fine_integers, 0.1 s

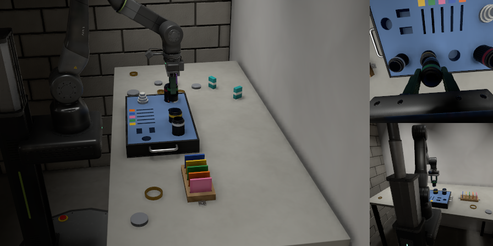R 465 6 194, 0 0 -100, 2 100 0, 41. Base. Camera 291 -1545 903, 12 87 -49, 99 -15 -1
46500,624,19442,-281,-31382,43,4091,0,0,0

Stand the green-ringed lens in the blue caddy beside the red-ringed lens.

47088,5499,17598,-274,-31394,-78,3265,-12,17,0
